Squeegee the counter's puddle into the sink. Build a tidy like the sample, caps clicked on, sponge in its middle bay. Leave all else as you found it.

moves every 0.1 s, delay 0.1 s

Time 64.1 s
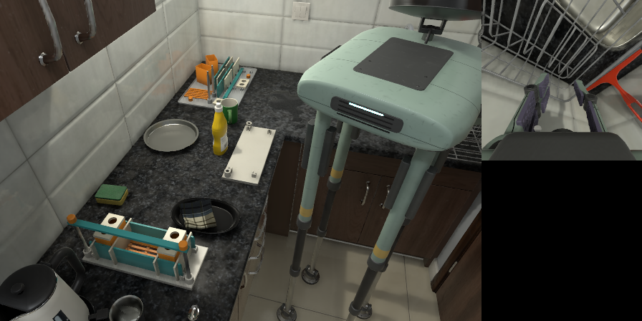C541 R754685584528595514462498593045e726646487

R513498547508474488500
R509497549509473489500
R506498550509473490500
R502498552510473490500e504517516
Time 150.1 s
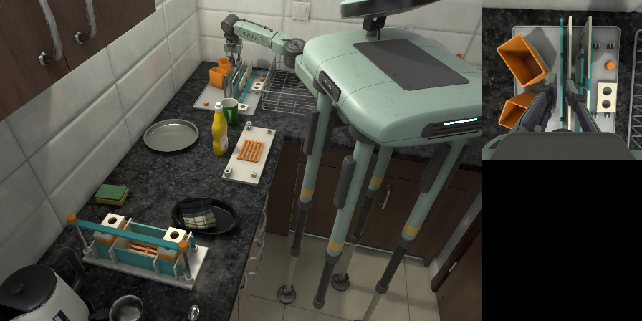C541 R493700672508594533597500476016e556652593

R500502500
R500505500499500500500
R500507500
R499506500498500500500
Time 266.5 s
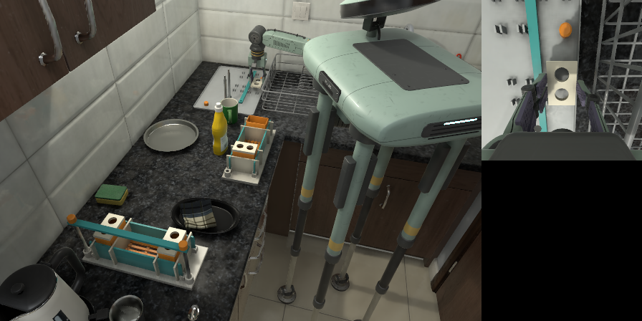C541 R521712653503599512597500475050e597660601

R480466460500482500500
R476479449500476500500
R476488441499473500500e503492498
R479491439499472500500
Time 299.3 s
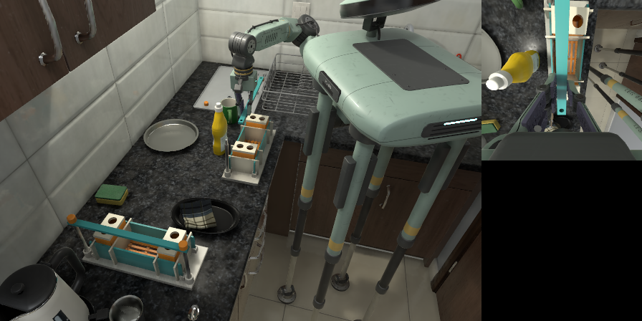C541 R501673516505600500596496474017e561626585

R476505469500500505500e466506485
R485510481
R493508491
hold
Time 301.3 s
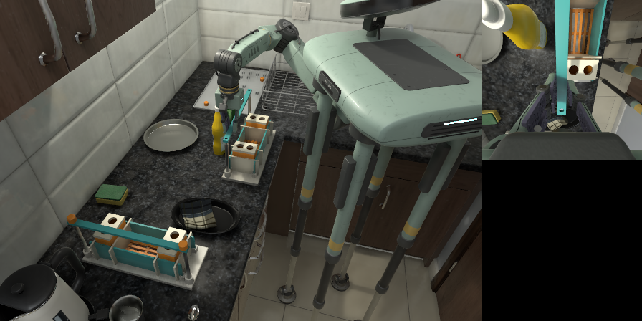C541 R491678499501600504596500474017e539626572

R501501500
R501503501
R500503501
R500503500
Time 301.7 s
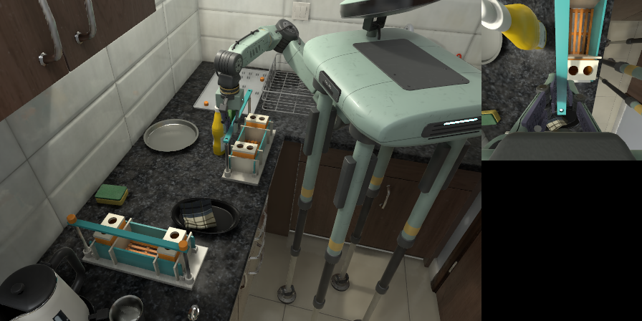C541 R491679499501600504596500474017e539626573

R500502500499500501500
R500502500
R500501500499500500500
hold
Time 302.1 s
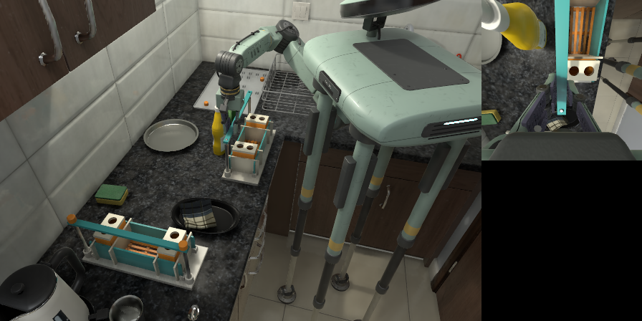C541 R491680499500600502596501474017e540627573

R500500500
hold
hold
R500502500499500500500
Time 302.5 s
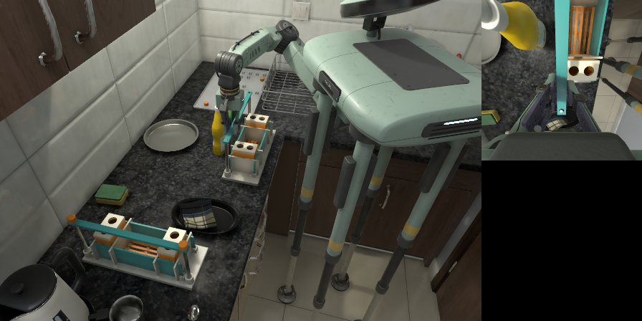C541 R491680499501600502596500474017e539628574

R500504500
R500506500499500501500
R500506500
R500504500
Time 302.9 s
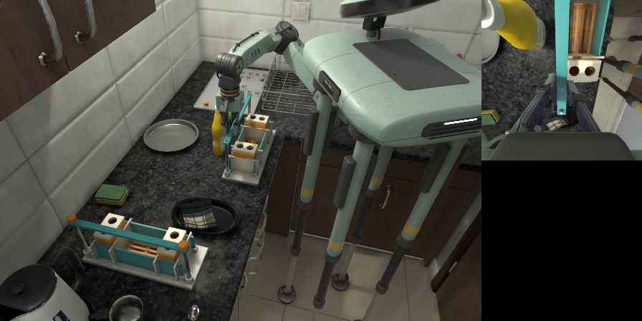C541 R491682499500600501596500474017e540629574

hold
hold
R500500500499500500516
hold
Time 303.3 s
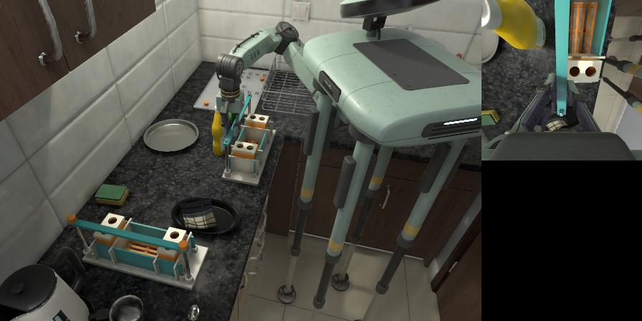C541 R491683499500600501596500474017e540629575

R500500500500500500500
hold
hold
hold
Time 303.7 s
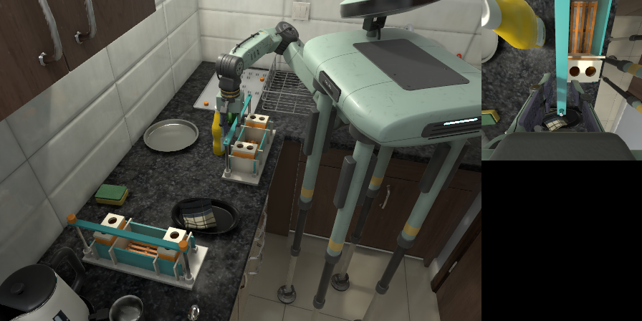C541 R491683499500600500596500474033e540629575

hold
hold
R500498500
R498487501
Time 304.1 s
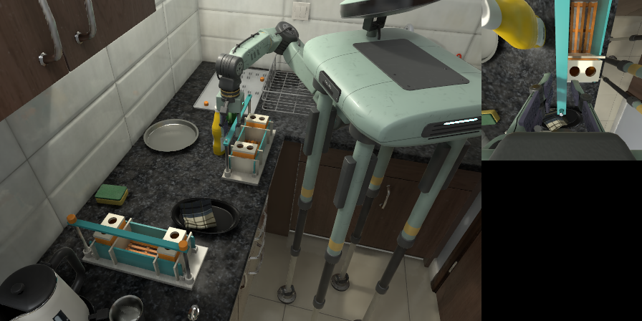C541 R491682499500600500596500474033e540629575

R494477503
R479475511500498500500
R463481519500497500500
R450490526500496500500
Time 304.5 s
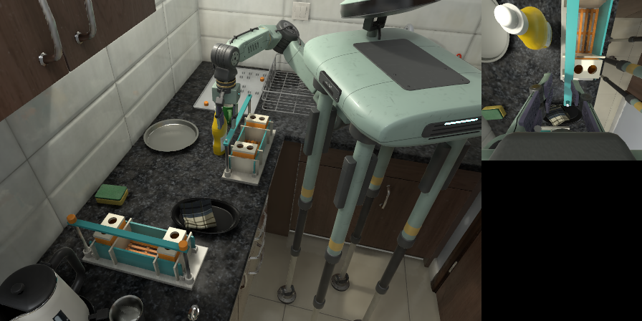C541 R483673504500600500597500476033e538628573

R447498529500496500500e484508491
R448503535500496500500e485510493
R453506541501495500500e488512497
R461511547501495501500e493514503
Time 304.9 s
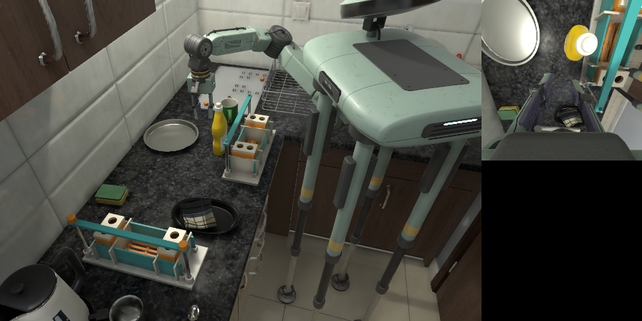C541 R464673515501600499598499481033e533631571

R467515552501495501500e498515507
R475519556500495501500e502516511
R482521557500494501500e505516513
R487524559501495501500e508517515
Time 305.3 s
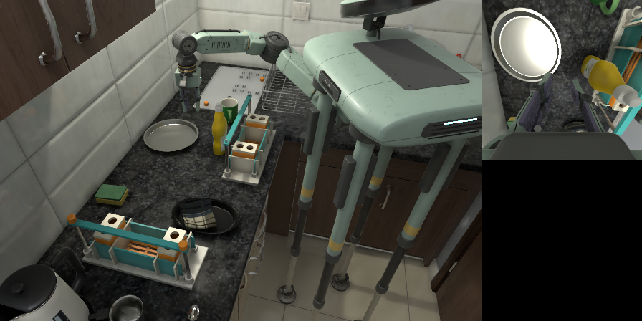C541 R451680540501600499599499489033e532639574

R491525558501495501500e508517515
R494526558501495501500e509516515
R497527558500496500500e510516514
R499527558500496500500e510516513
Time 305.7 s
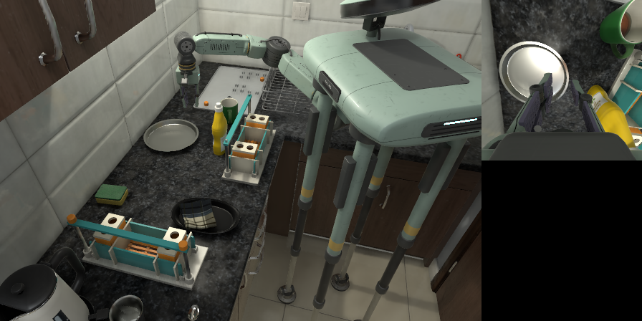C541 R448689560500600500600500495033e535644579

R501528558501496500500e509517512
R504528558501496501500e509515512
R506527556501496501500
R509527556500495501500
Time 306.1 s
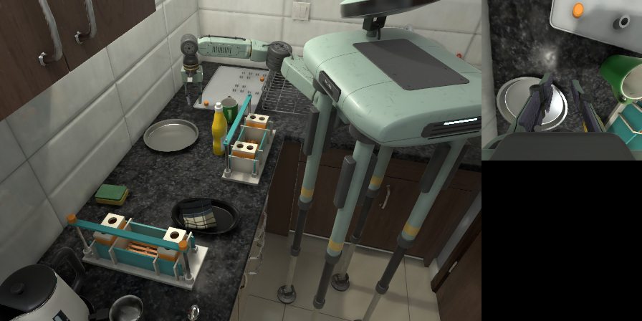C541 R450702587500600500600500502033e539653585

R511527556500495500500
R513524550501496500500
R513521544501496500500e508509506
R511516534
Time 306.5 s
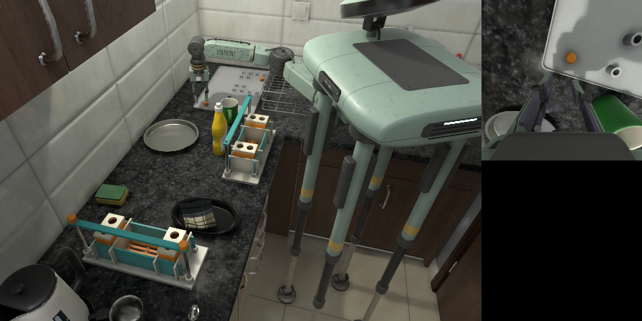C541 R454711606500600500600500507033e542658587

R508511524501498500500
R504506512
hold
hold
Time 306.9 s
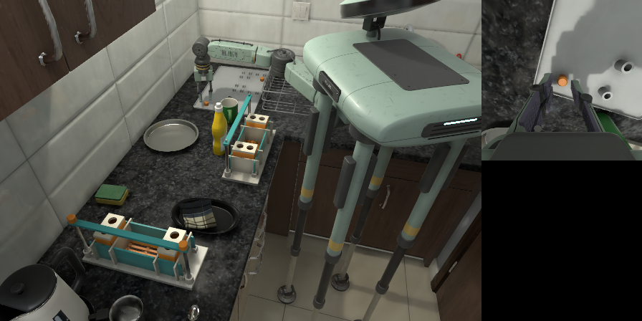C541 R457715614500600500599500510033e543660589

hold
R500500500
R501504500
R501511499
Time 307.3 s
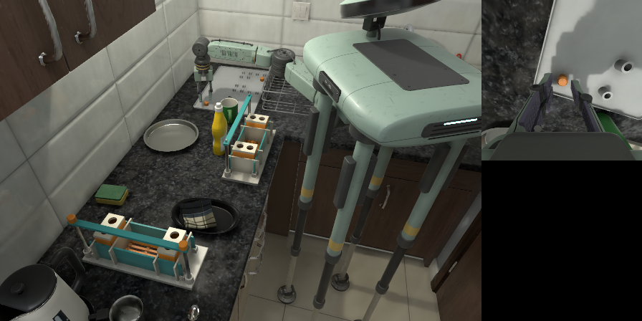C541 R457715614500600500599500510033e543660589

R501516499
R501516500
R501512500
R500506500
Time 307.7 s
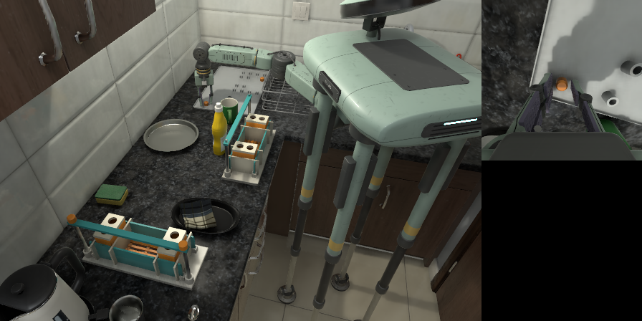C541 R457721614500600500600500510033e544663589

hold
hold
hold
R500500500499500500479
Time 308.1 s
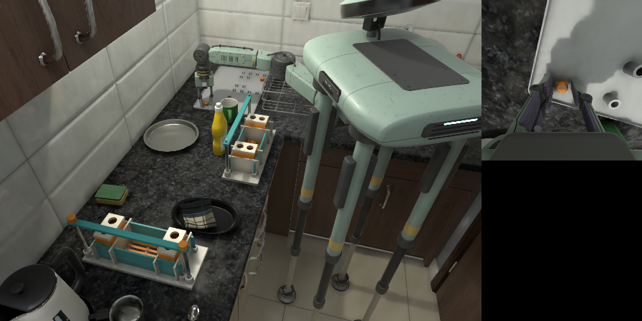C541 R457722614500600500599500510033e544664590

hold
R500500500500500500500
hold
hold
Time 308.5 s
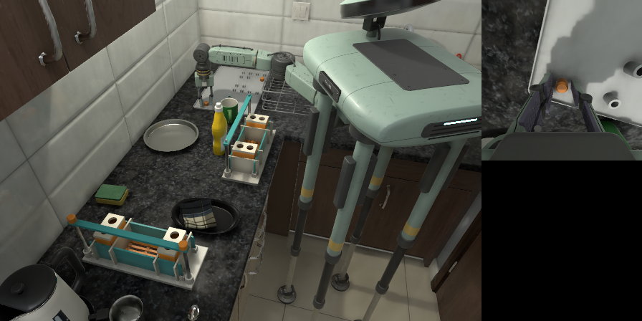C541 R457722614500600500599500510032e544664590

hold
hold
hold
hold
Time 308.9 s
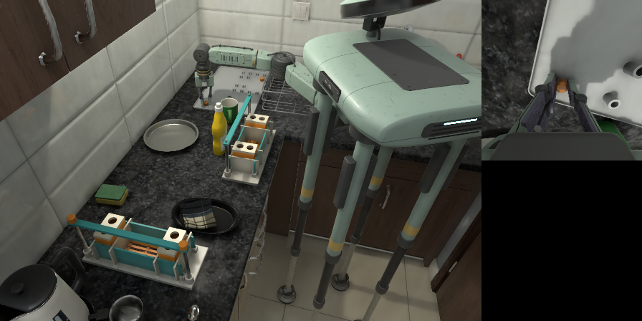C541 R457722614500600500600500510020e544664590

hold
hold
hold
hold
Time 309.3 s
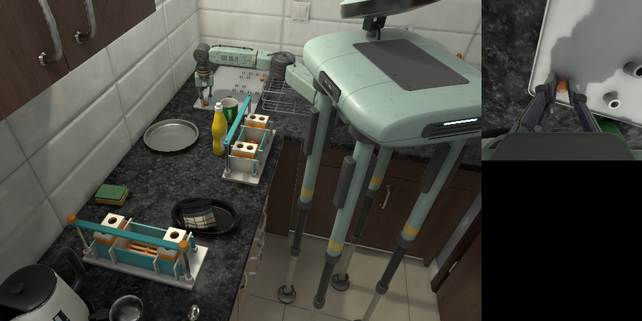C541 R457722614500600500599500510019e544664590

hold
R500499500
R500498500
R500491499
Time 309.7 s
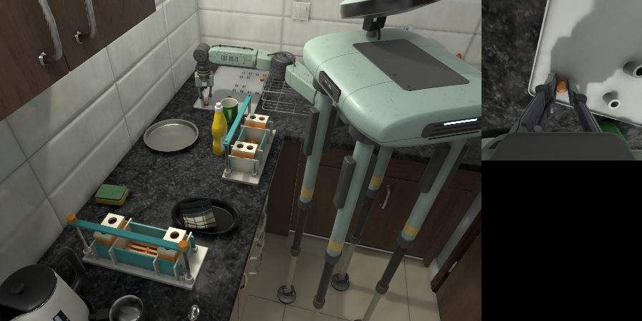C541 R457722614500600500599500510019e544664590

R499480498
R496469491e498483496
R492464479e495477493
R487465465
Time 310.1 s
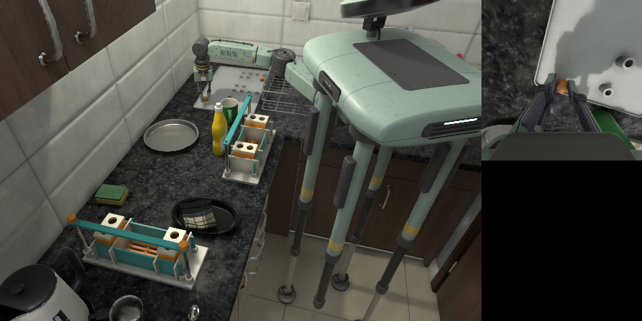C541 R456713612500600500600500510019e544660589

R483472452
R481479446
R481482444
R485482444e485488487
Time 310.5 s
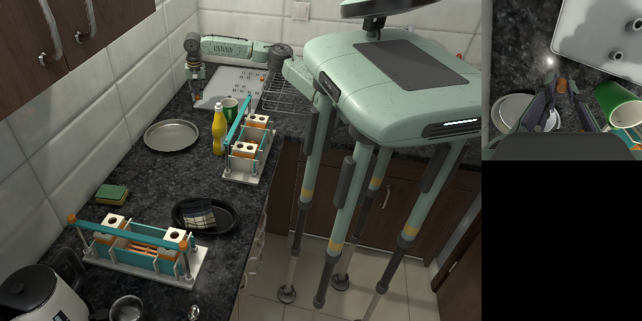C541 R450702592500600501599500510019e539654585

R488482442e487487487
R493481442e491488489
R498481443499501500500e491489490
R502479443e493487490
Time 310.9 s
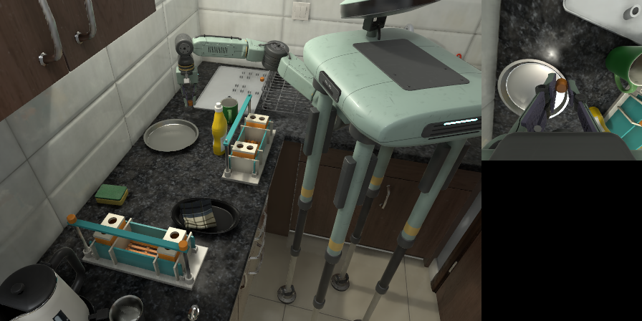C541 R445694569500600501600500510019e534649580

R506479442e495486490
R510479442
R513479444
R517479444e496486490
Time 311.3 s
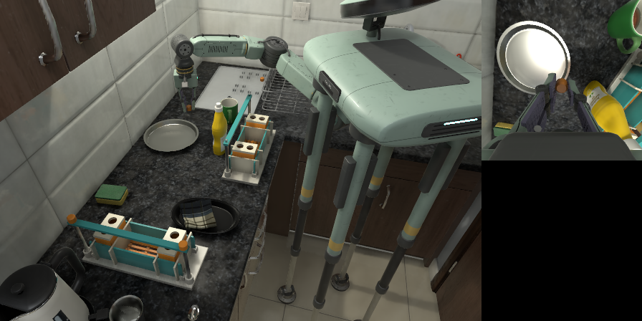C541 R448686545500600500600500509019e532643576

R520479446e497485490
R525479447e498484490
R528480450e500484491
R532481452500501499500
